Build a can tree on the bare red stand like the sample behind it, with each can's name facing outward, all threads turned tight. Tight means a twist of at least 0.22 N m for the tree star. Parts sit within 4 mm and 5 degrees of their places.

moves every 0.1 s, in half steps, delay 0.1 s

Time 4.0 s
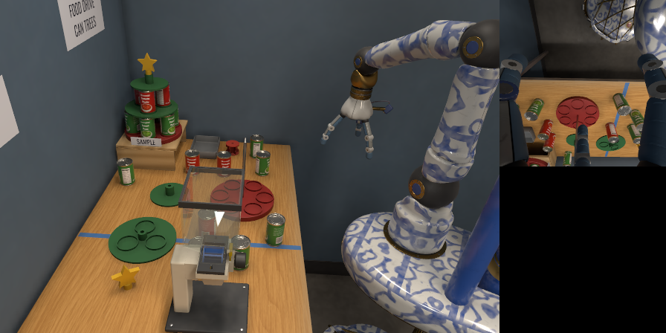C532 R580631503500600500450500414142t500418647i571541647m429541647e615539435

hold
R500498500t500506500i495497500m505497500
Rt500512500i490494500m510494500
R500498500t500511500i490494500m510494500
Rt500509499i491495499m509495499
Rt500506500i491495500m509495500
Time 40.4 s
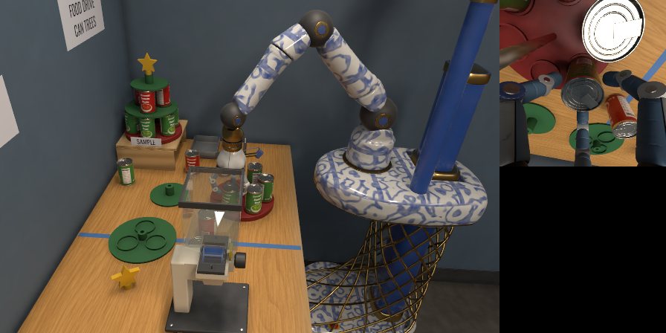C532 R490671492500600500483500401062t500461646i534519646m467519646e545551515

R469468426501490497500m498501501
R468490406499486498500i501501500
R469502399500486500500
R470506396500486500500
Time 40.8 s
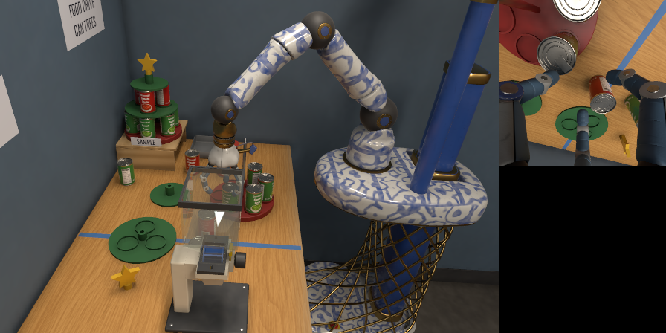C532 R485663477501600500490500400069t500458647i537521646m463521647e544553509

R472508396500484500500
R473506395499486503500
R473506395499486503500
R472506397498486501500
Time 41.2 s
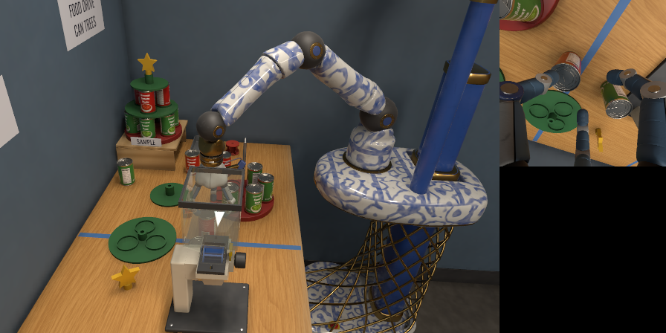C532 R479665455501600501501501400070t500458647i537521646m463521647e537564497

R475506407498488501500
R479504423499490503500
R487502448499492503500
hold
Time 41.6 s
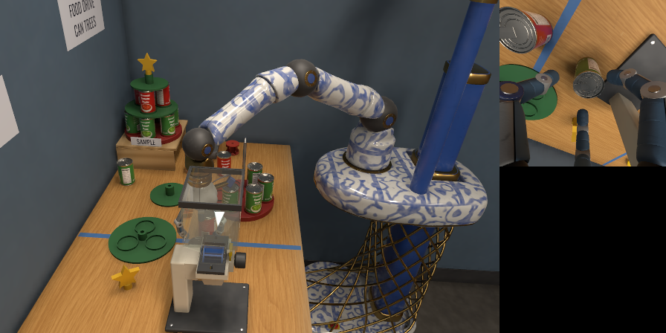C532 R473666435501600501510501401070t500458647i537521646m463521647e533579484

R498500496
hold
hold
hold
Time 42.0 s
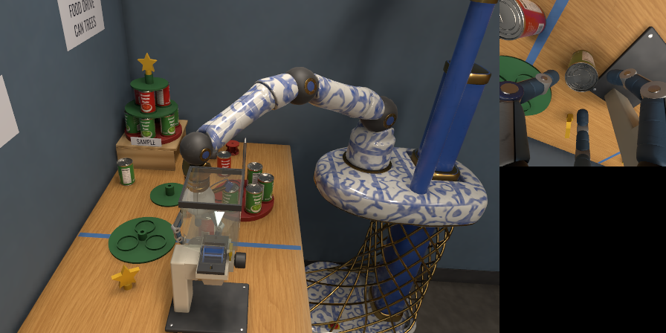C532 R473666432500600500512500401070t500458647i537521646m463521647e533581482

R499526503500502500500
R500552504500504500500
R499560503
R501552502
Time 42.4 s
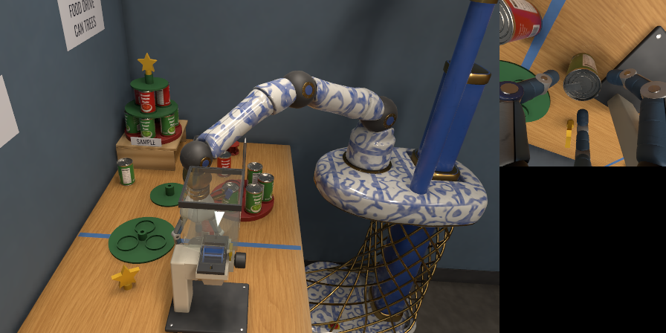C532 R473674432500600500510500400070t500458647i537521646m463521647e532584482

R500532500
R500510500
hold
Rt500503500i498499501m503499500
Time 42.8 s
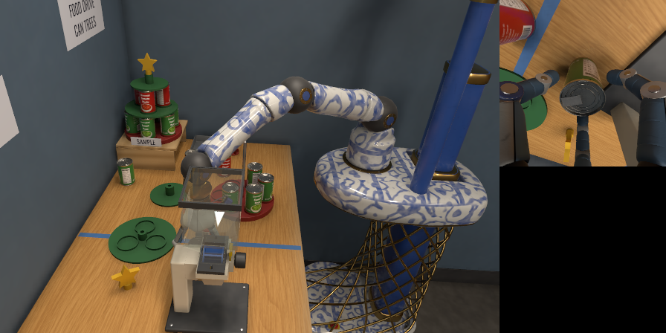C532 R473680432500600500510500400070t500458647i537521646m463521647e531587481

Rt500509500i493496501m508496500
Rt500512500i490494500m511494500
Rt500511500i489494500m511494500
Rt500504499i495497499m504497499
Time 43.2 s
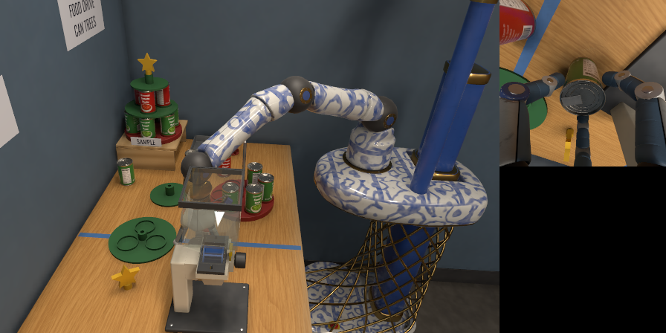C532 R473679432500600500510500400052t500467647i530517647m470517647e531587481

Rt500506498i491495497m508495497
Rt500512495i485491493m514491493
Rt500514495i483490493m517490493
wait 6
R495474512500498500500
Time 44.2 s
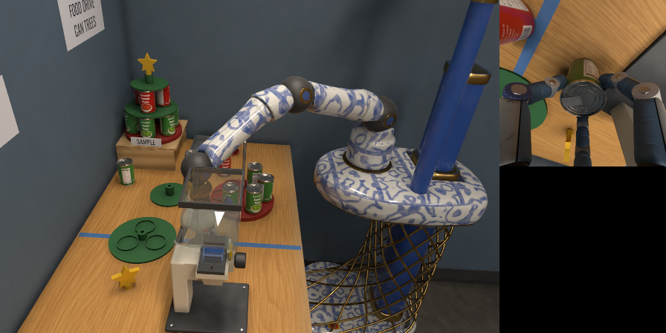C532 R473680432500600500510500400047t500469646i528516646m473516646e531587481

R487454527500494500500
R467464555500486500500
R451482581500478500500
R444492593499476498500
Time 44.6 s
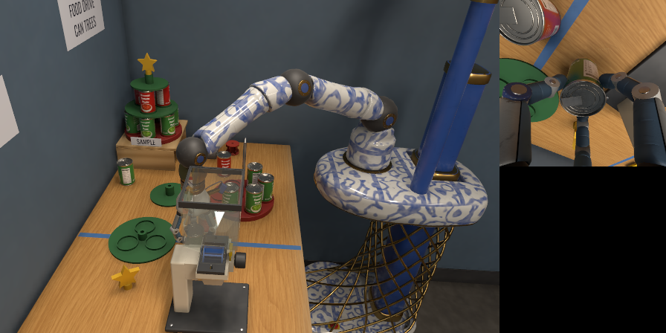C532 R467673441500600500518500402047t500469646i528516646m473516646e530584486

R445492595500476500500
R453494598500474500500
R464494601502474499500
R484492605503472501500
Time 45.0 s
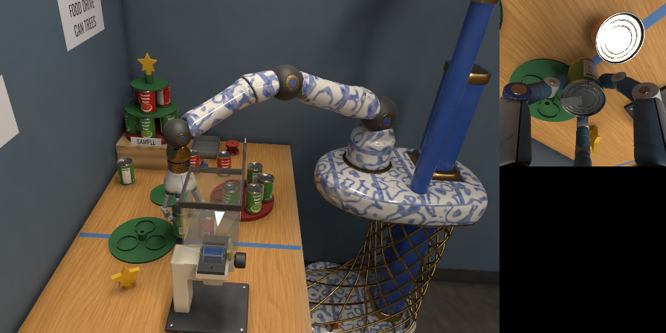C532 R456672462501600499536499407047t500469646i528516646m473516646e526585497

R505492603501472502500
R531492601500472500500
R551492595502472499500
R566492585502474499500
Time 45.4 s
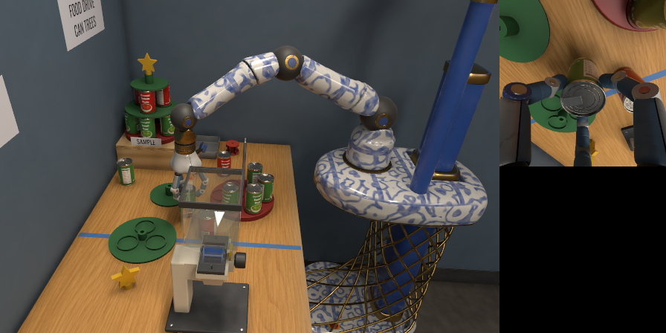C532 R459671485500600500556500417047t500469646i528516646m473516646e527576513

R575492581499476498500
R577492580499476498500
R574494575501478497500
R558506556501484497500
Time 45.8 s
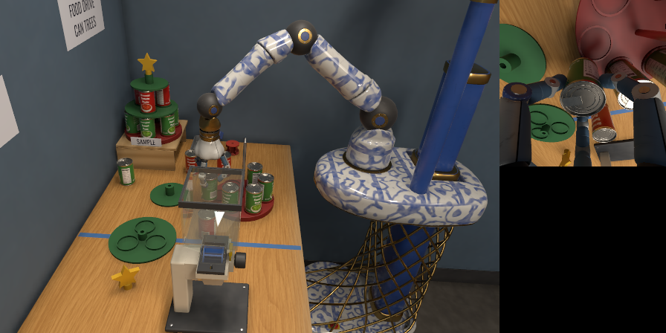C532 R475669502499600499570500429047t500469646i528516646m473516646e536561526

R538516535501488497500
R518512518
hold
hold
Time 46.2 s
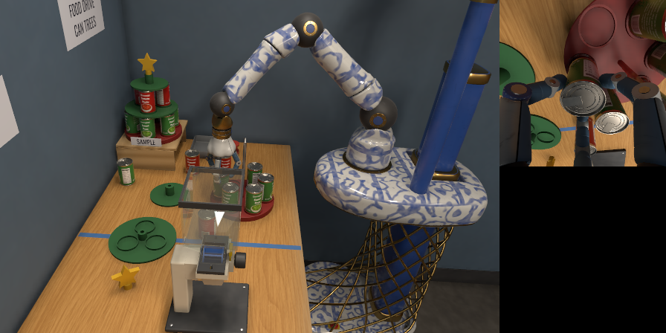C532 R482672509500600500575500434047t500469646i528516646m473516646e541557532

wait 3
R500500500
hold
R500500500i485490493m516491493
hold
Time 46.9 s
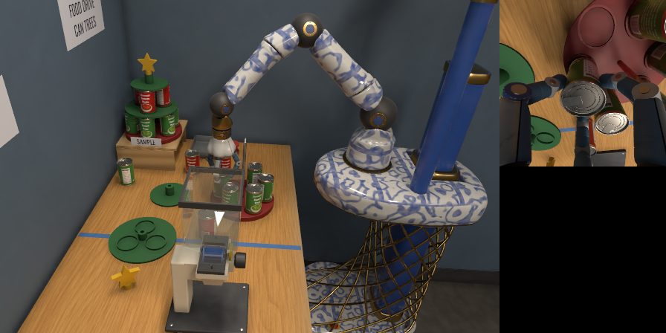C532 R482672509501600500575499434047t500469646i528516646m473516646e541557532

hold
R497498499499498503500
R496500500
R498502501501498502500
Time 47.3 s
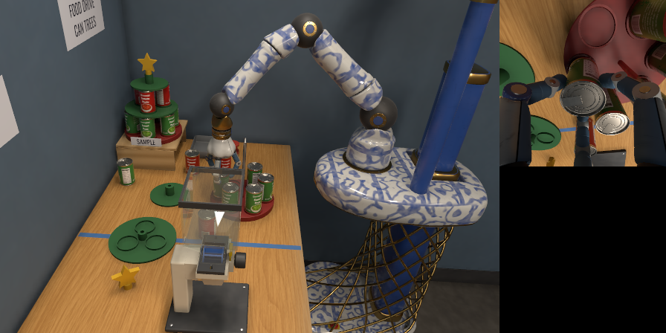C532 R481672509500600500576500435047t500469646i528515646m473516646e541557532

R500502500
R500502500
R500504500
R500508500
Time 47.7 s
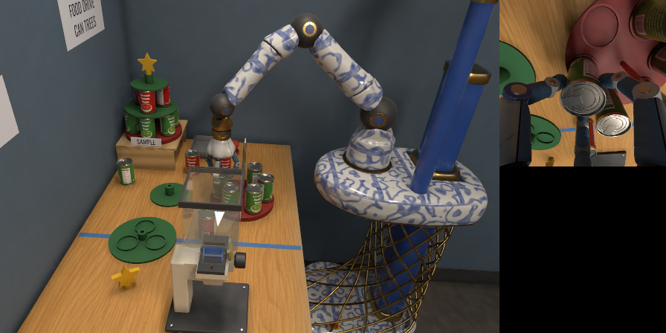C532 R481673509499600500576501435047t500469646i528515646m473516646e540557532

R500510500
R500506500
R501502502
hold
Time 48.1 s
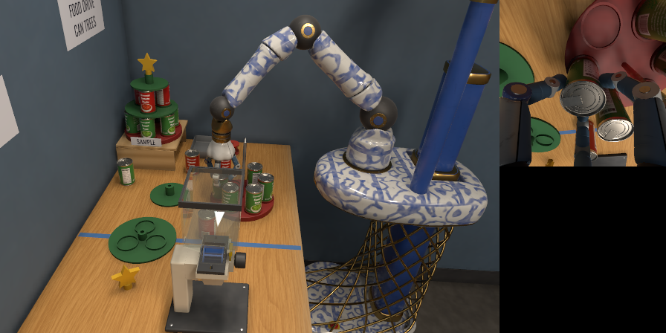C532 R481675509499600500576501435047t500469646i528515646m473516646e540559532

hold
R500500500t500510497i488493496m511493496
Rt500503499i496498499m504498499
Rt500499500i501500500m499500500
Rt500499500i501500500m499500500
Rt500498500i501501500m499501500
Rt500498500i502501500m498501500
Rt500497500i502502500m497501500
Ri502501500m498501500
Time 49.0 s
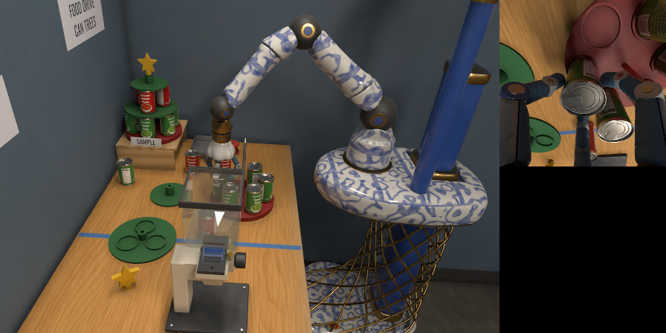C532 R481675509499600500576501435054t500465646i531517646m470517646e540559532

Rt500498500i501501500m498501500
hold
R500494500t500497500i502502500m497502500
R500468500t500492500i507505500m493504500
R499438503500502500500t500492500m493504500
R494424510501514502500
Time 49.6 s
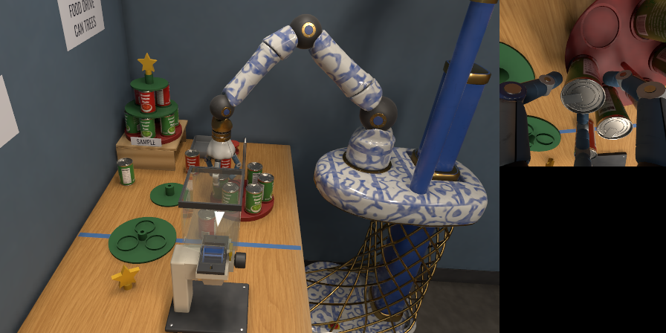C532 R481672509499600500576501435062t500461647i534519646m466520646e541557532

R488428520499528503500
R481450525500550504500
R481472528498568505500
R480482531499576507500
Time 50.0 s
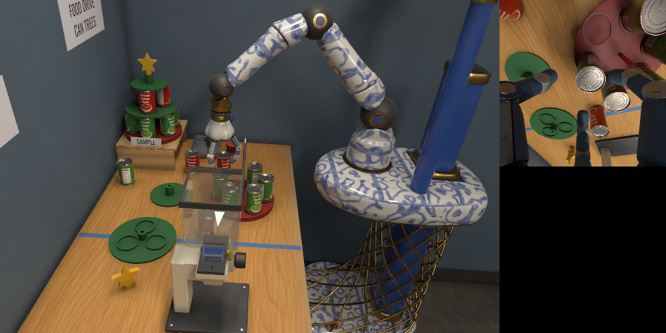C532 R479658513497600501560502420074t500455647i539522646m461522646e547551531

R476486537499578507500
R476488537497578508500
R474488538496578509500
R476488537496576511500
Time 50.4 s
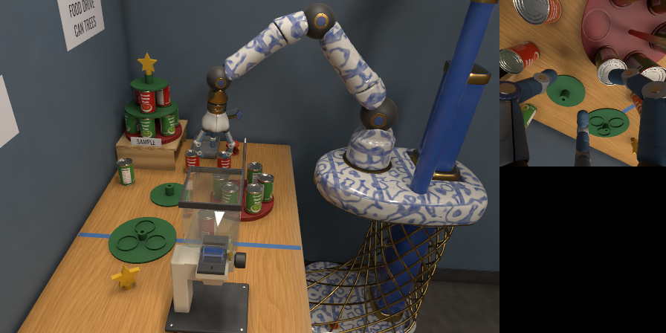C532 R473655520493600502505503400074t500455647i539523646m461522646e548550529

R476488537494576510500
R476488537492576511500
R474490538492576511500
R474488538492578511500
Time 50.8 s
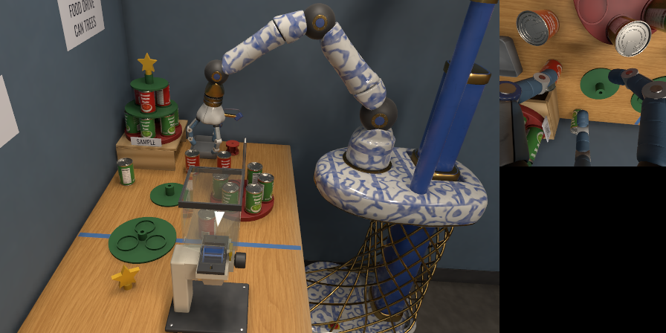C532 R468652529487599504449497414074t500455647i539523646m461522646e548550528

R476488537492578511500
R477488539490576512500
R476488537488576513500
R476488537488576513500
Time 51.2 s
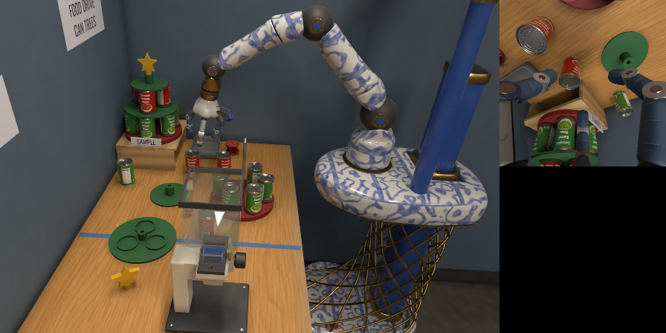C532 R462650537482598506410487458074t500455647i539523646m461522646e546551526

R476490537487574514500
R476490537485574514500
R475488540484576513500
R474488538484576513500
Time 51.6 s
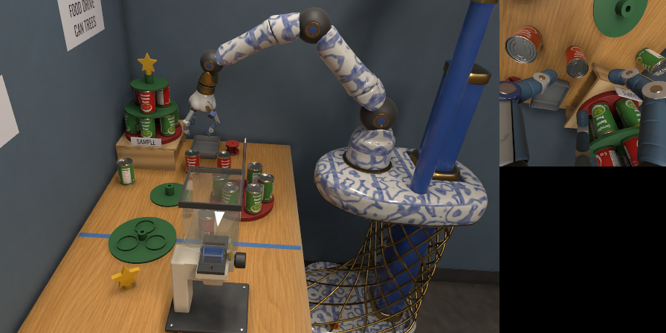C532 R457647545477597508404476515074t500455647i539523646m461522646e544553525

R476488537483574515500
R476488537483574515500
R476488537482572514500
R480492531484560513500
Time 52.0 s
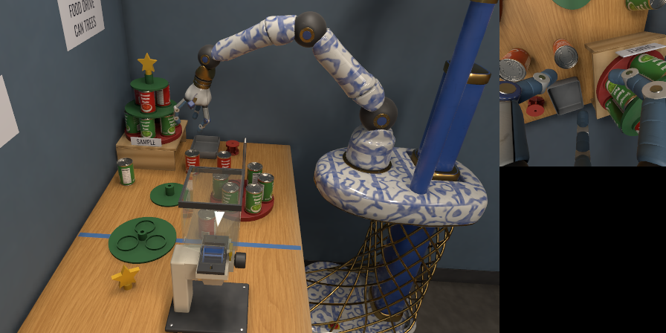C532 R451645554473596510431474568074t500455647i539523646m461522646e541555525

R485492523488546511500
R493494513494526505500
R497500504499508503500
R500500500
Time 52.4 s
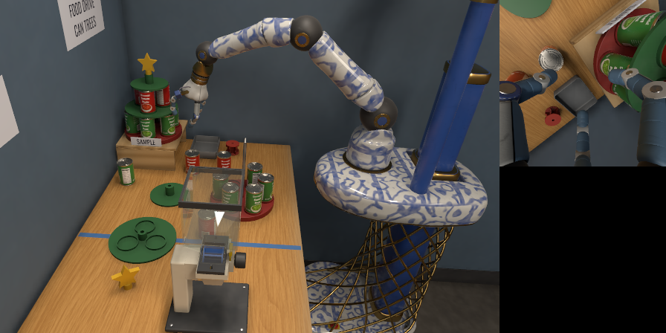C532 R448643559470595511461478589074t500455647i539523646m461522646e539558525

hold
hold
B504506500
B510516500
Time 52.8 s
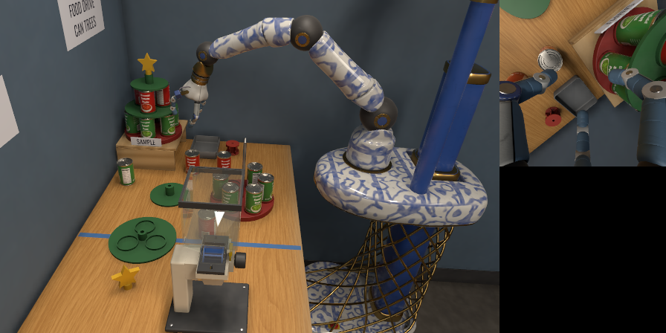C532 R447643559469595511461477589074t500455647i539523646m461522646e539557525

B517527501
B523537501
B528545501
B531550501
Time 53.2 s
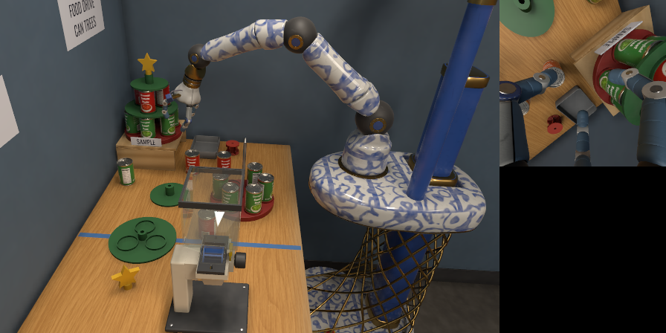C532 R440643548469595511461477589074t500455647i539523646m461522646e532557514

B533552501
B533552501
B531549501
B528544501
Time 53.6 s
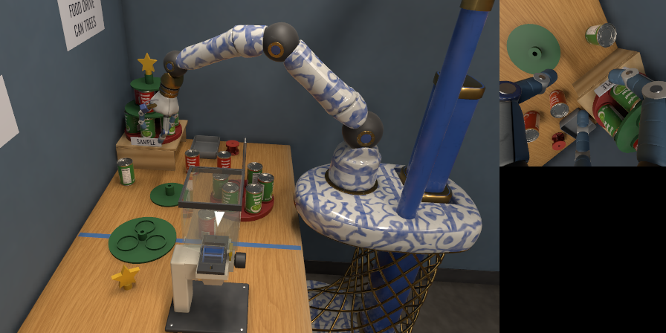C532 R425643525469595511461477589074t500455647i539523646m461522646e518557492

B523536501
B517527501
B510516500
hold
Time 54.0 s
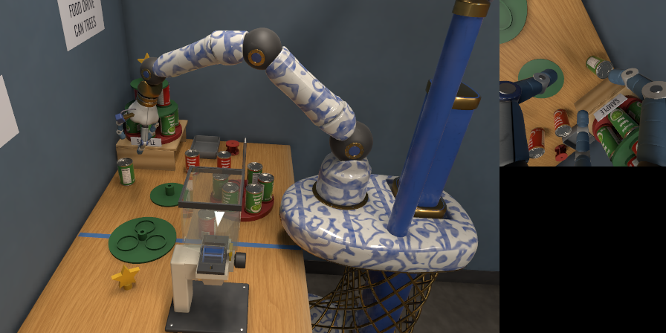C532 R414643508469595511460477589074t500455647i539523646m461522646e507557475

hold
hold
hold
R486518516496520505500
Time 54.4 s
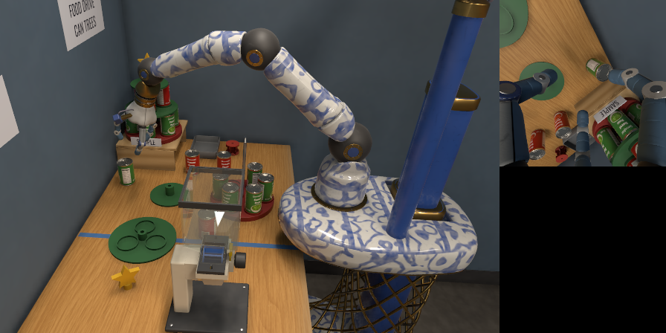C532 R414643508469595511461477589074t500455647i539523646m461522646e506557474

R474536538488540508500
R461550551482554514500
R456558558479564515500
R453560562477568516500
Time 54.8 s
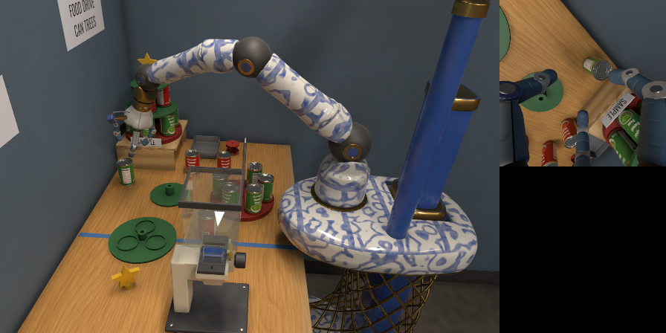C532 R408650514467594512486483598074t500455647i539523646m461522646e500565477

R452560560478564518500
R461552551481554516500
R471540540484542513500
R484520522493524508500
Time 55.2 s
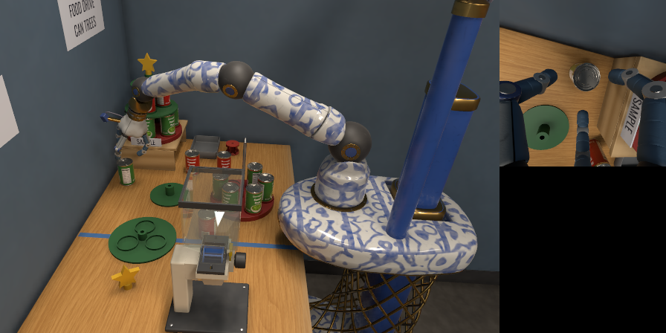C532 R399663527463592513533500594074t500455647i539523646m461522646e492582484

hold
hold
hold
R497520504498502501500
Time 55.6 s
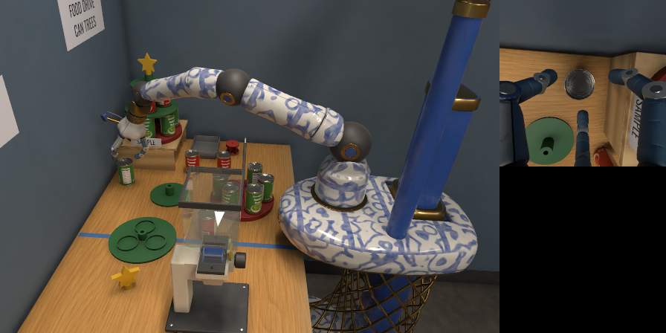C532 R397666529462591514543505590074t500455647i539523646m461522646e491586485

R497540504
R497552504498502501500
R498552501
R500548500
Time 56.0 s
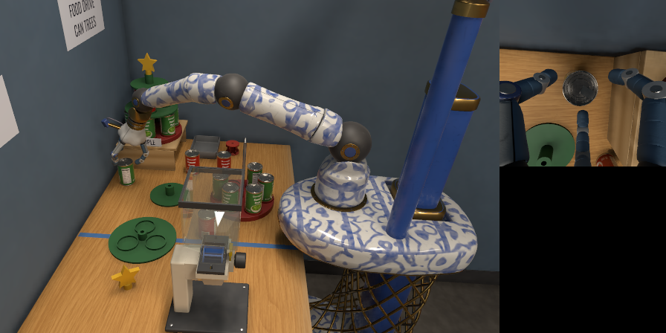C532 R396673530462591513545506589074t500455647i539523646m461522646e490590487

R500540500
R500522500
hold
hold
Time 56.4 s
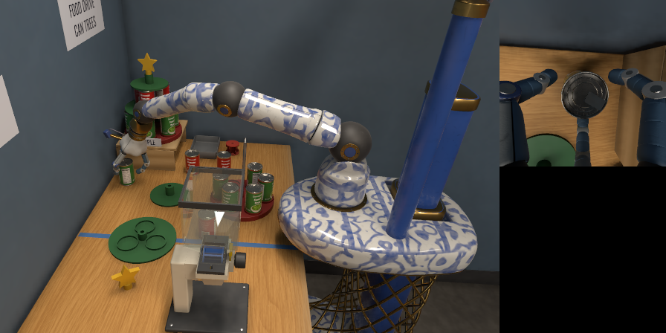C532 R396682530462591513545506589074t500455647i539523646m461522646e489595487

Rt500503500i498499500m502499500
R500500500t500508500i493496500m507496500
Rt500512500i490494500m510494500
Rt500512500i490494500m510494500
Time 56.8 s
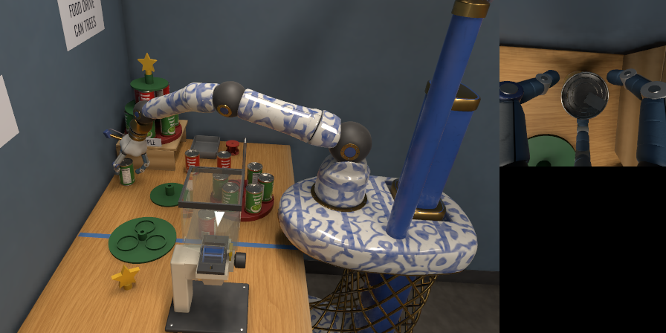C532 R396682530461591513545506589065t500460647i536521646m465520646e489595487

Rt500507500i490494500m509495500
Rt500502499i497498499m503498499
Rt500507497i491495496m510494496
Rt500513495i484492493m516491493
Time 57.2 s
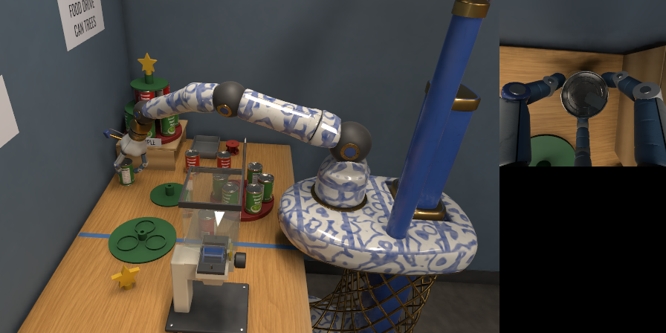C532 R396682530461591513545506589053t500466647i530517647m470517647e489595487

Ri484492494m516491494
hold
hold
R516474501502494499500i486491495
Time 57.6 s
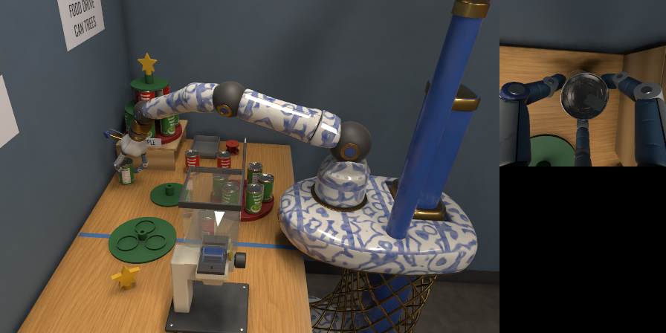C532 R396682530461591513545506589050t500468646i528517645m471517646e489595488

R537454502501488497500
R571462502500480496500
R598482504499470494500
R613492501498466492500
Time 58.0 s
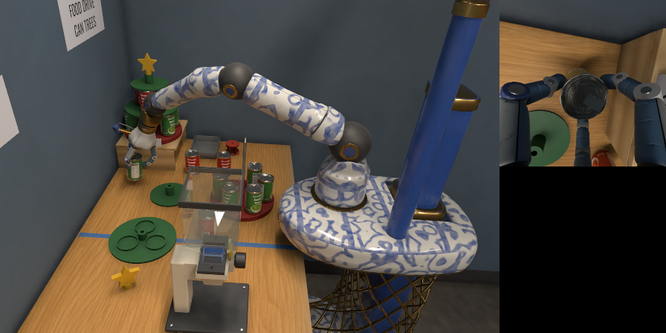C532 R407675530462592509534505594049t500467646i528517645m472517646e493582488

R614494500499464494500
R614494498499464494500
R614494500497464495500
R615494502497462495500
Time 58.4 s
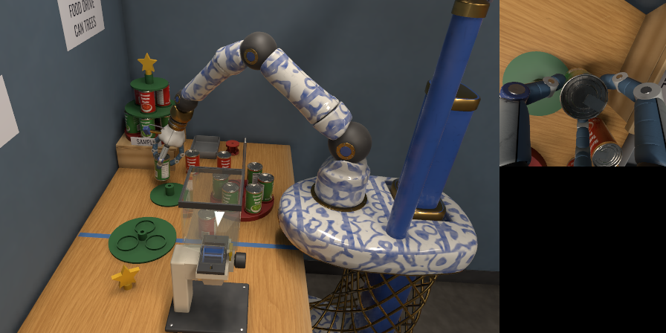C532 R432674530464593499508504600049t500467646i528517645m472517646e506564496

R615494502496462497500i488490495m514490494
R615494502497464499500
R615494502497464499500
R614496500496460500500
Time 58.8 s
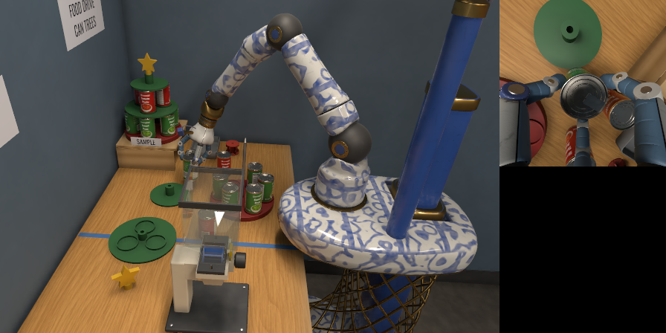C532 R457672530465593489480504598049t500467646i528516645m472516646e523554506

R612496499496458500500
R612494495496462502500
R609496489496468502500
R585508486496476502500
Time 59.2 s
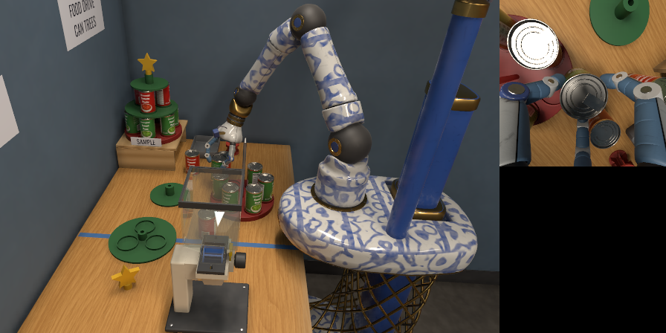C532 R481671529468592478453505588049t500467646i528516645m472516646e539548513

R553518484496484502500
R525514492
R508504498
R502500499499498498500
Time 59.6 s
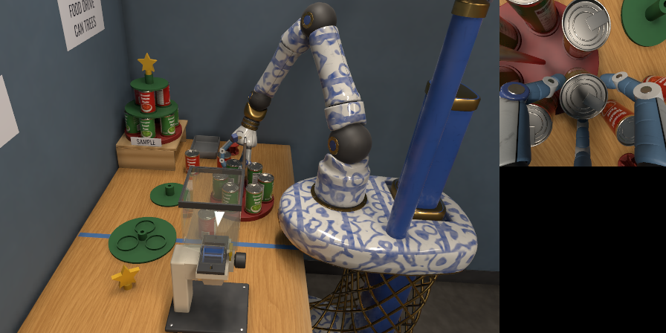C532 R491674527469591474444505583049t500467646i528516645m472516646e546547516

hold
R500498500t500513496m513490495
hold
R497500499
R494500496
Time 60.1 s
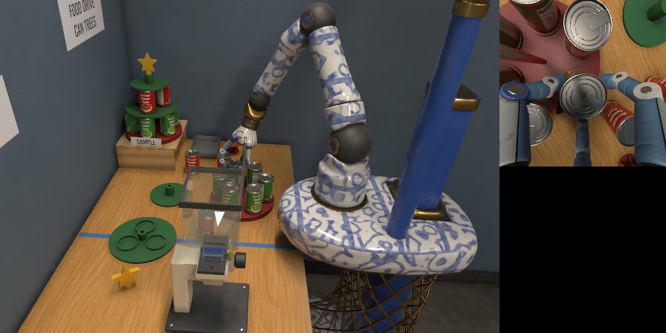C532 R491674526470592473444506582049t500467646i528516645m472516646e545548516

Ri488490496m513490495
hold
R500502500
R500504500
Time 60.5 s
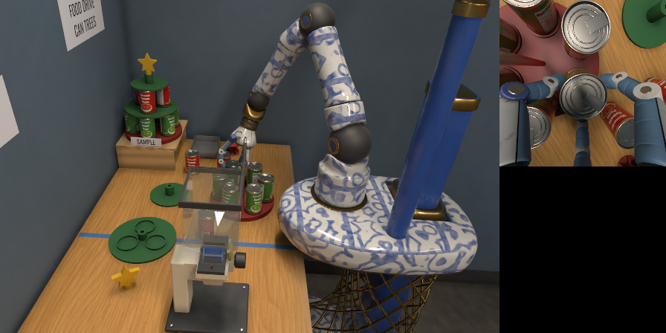C532 R490674526470592473444506582049t500467646i528516646m472516646e545548516

R500508500
R500510500
R500508500500498500500i488489495
hold
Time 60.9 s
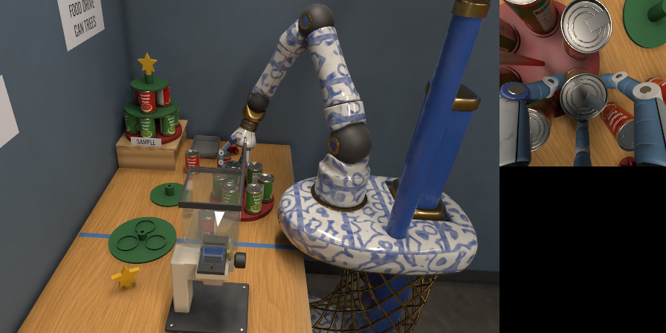C532 R490675526470591473444506582049t500467646i528516646m472516645e545549517

hold
R500496500
R500490500
R500490500m512489495
